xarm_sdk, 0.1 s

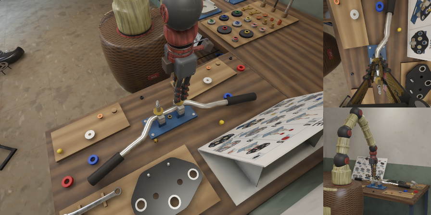R 491 -15 976, 0 -1 -100, 100 -1 0, 11. Camera 807 -197 1422, -54 20 -82, 43 90 -7
arm.set_servo_cartesian([491.0, -14.8, 975.5, -179.8, 0.3, 89.2])
arm.set_gripper_position(71)

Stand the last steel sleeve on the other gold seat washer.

arm.set_servo_cartesian([490.8, -14.8, 975.0, -179.8, -0.1, 89.2])
arm.set_gripper_position(323)
